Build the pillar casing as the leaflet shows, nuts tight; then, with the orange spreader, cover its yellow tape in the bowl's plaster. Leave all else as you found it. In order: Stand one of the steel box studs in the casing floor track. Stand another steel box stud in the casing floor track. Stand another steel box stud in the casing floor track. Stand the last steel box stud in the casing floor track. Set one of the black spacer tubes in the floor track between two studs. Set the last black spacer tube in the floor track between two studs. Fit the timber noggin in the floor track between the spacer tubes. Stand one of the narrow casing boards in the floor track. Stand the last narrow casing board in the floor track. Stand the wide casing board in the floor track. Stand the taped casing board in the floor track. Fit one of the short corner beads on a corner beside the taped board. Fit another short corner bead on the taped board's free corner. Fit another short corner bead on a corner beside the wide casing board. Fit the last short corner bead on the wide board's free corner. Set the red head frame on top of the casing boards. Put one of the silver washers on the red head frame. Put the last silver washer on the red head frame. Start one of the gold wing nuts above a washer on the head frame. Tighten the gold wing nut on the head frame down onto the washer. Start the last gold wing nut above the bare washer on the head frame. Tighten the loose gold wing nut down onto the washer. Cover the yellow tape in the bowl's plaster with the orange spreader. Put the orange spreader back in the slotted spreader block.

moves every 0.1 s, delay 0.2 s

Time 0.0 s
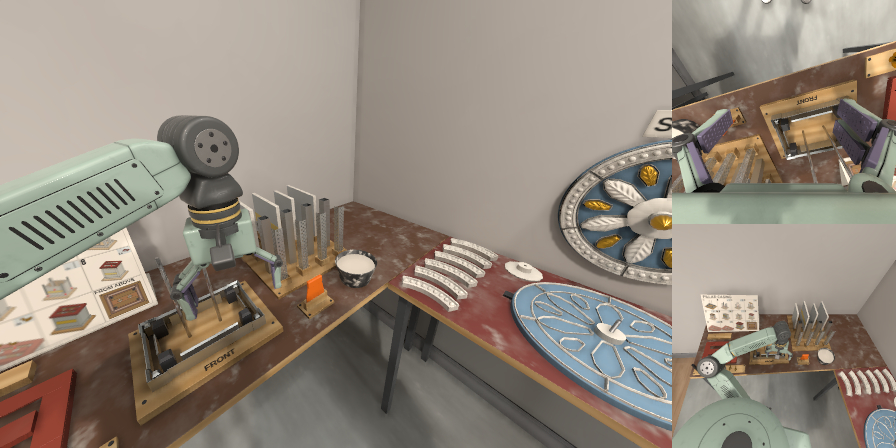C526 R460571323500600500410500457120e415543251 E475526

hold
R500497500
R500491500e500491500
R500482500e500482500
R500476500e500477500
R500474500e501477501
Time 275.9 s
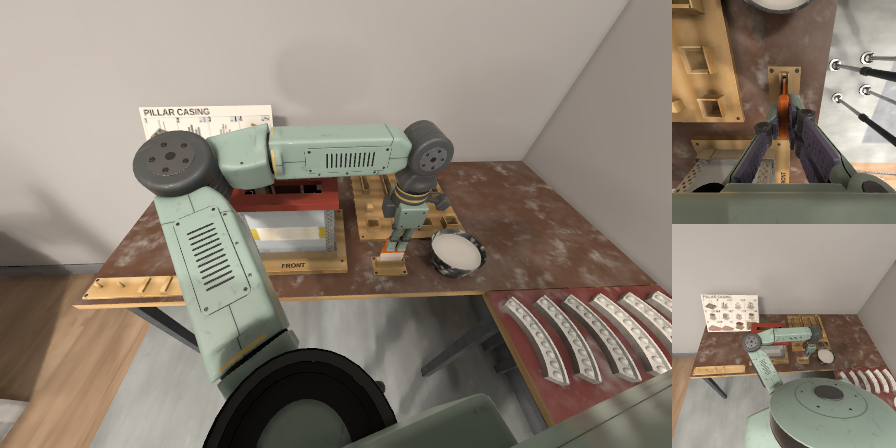C547 R538609336500600500503500400010e449548318 E483547

R500505500
R500505500
R500506500
R500506500
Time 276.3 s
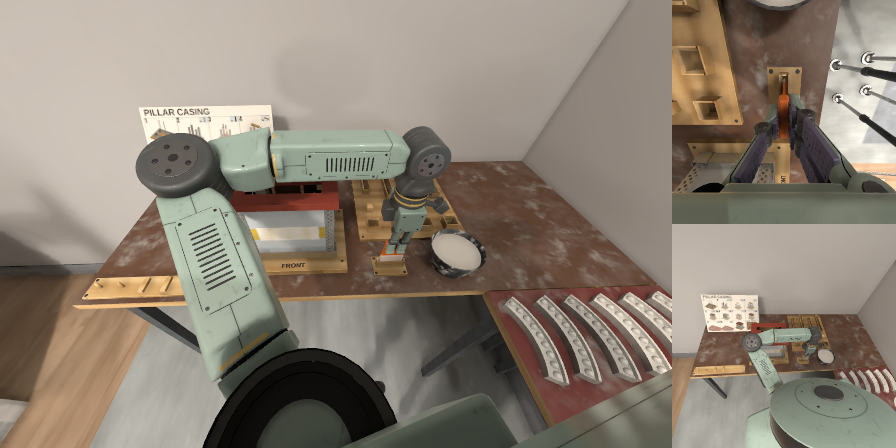C547 R538611336500600500503500400010e449549318 E483547

R500505500
R500503499
hold
R500500500
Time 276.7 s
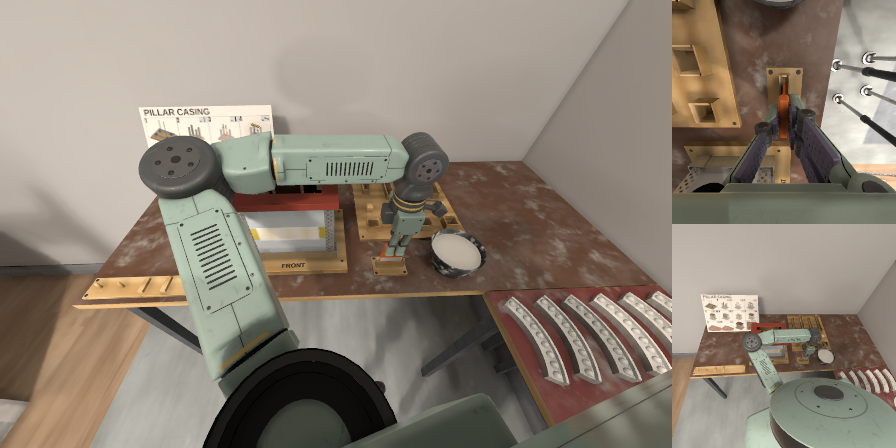C547 R538614336500600500503500400010e449550319 E483547

hold
R500500500500500500524
R500500500
hold
hold
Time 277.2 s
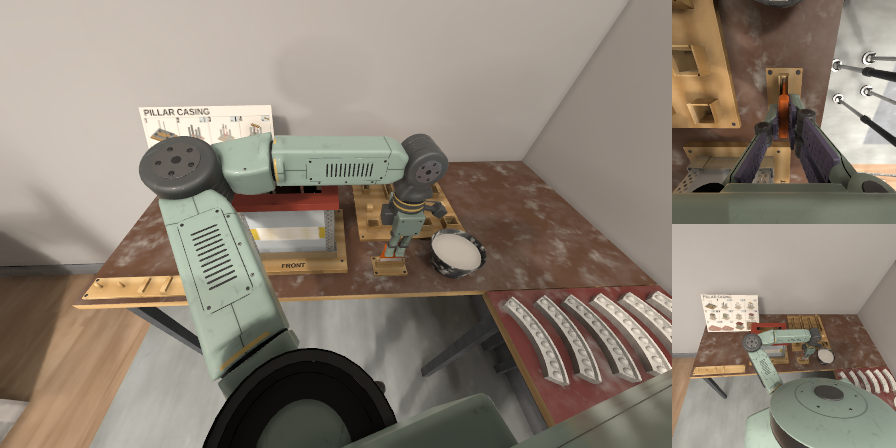C547 R538614336500600500503500400010e449550319 E483547

hold
hold
R500499500
R500494500
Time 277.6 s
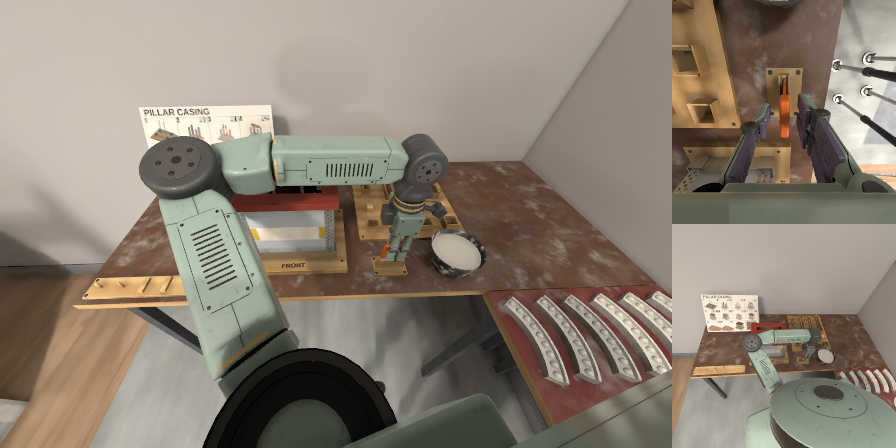C547 R538614336500600500503500400034e449550319 E483547

R500487500
R500474500
R500463499500500500526
R500459493
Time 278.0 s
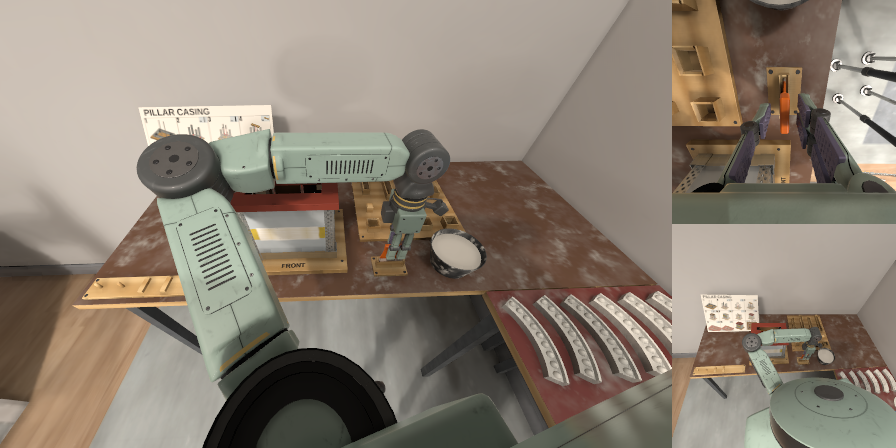C547 R538611336500600500503500400034e449549318 E483547

R500461487
R501467485e502489496
R501472484e503502503
R501478486e503505504
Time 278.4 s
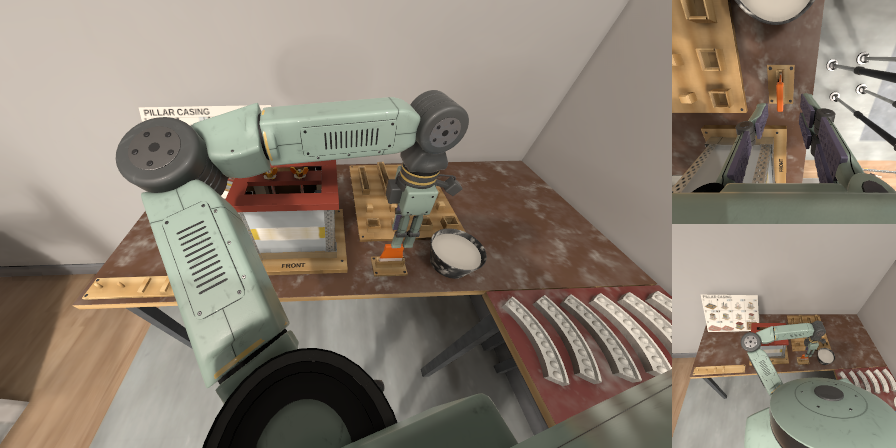C547 R538597334500600500503500400041e449542315 E483547

R500484489e502500501
R500489492
R500493495
hold
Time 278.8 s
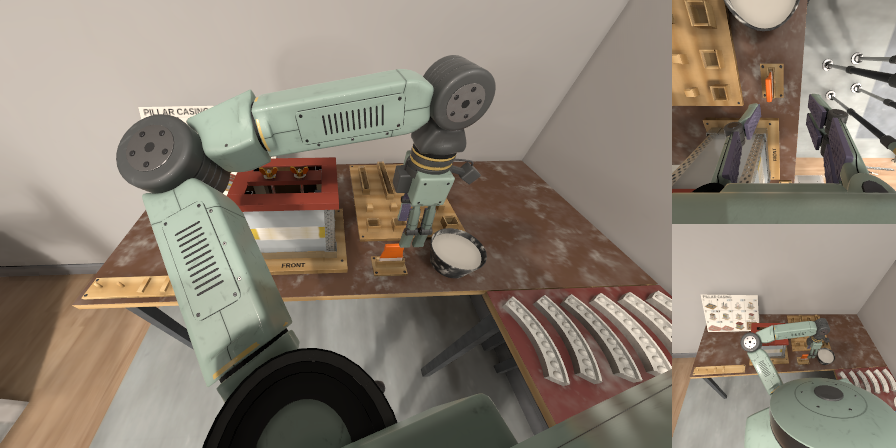C547 R538585328500600501503501400060e450542315 E483547

hold
hold
hold
hold
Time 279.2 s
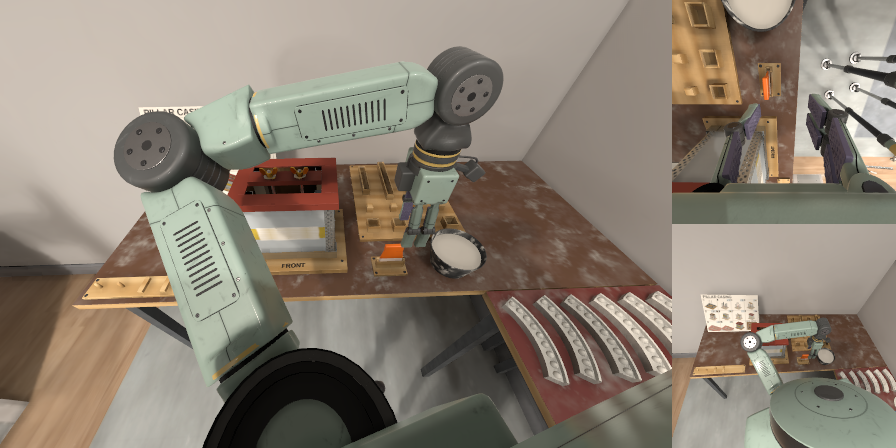C547 R538583326500600500503500400060e450541315 E483547

hold
hold
hold
hold
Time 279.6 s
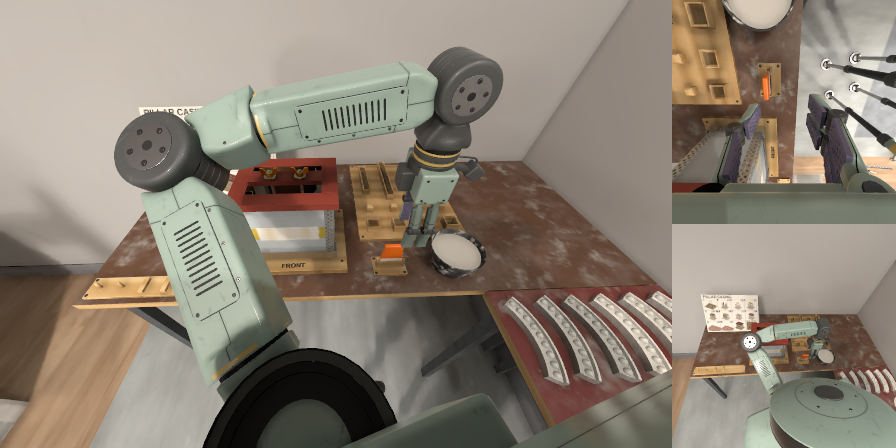C547 R538583326500600500503500400060e450541315 E483547

hold
hold
hold
hold
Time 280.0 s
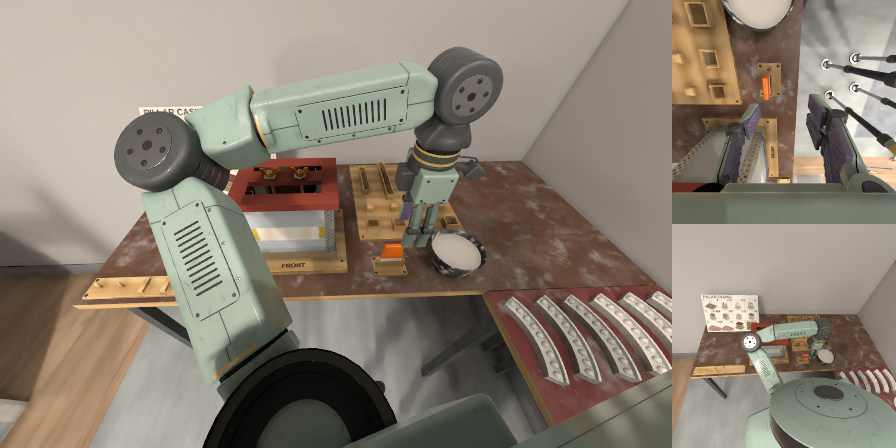C547 R538583326500600500503500400060e450541315 E483547

done
